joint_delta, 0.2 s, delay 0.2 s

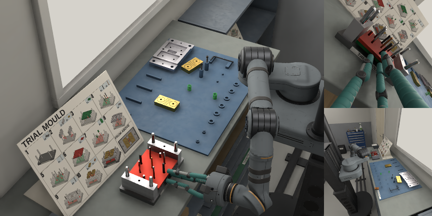R joints -19 -94 85 71 152 -111 105, 339 426 40, 99 -3 -17, 17 -2 99, 23. Torso joints 780. Base. Camera -127 1411 1331, 34 -66 -67, -89 -45 -1

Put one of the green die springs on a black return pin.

R485501501496517491505499
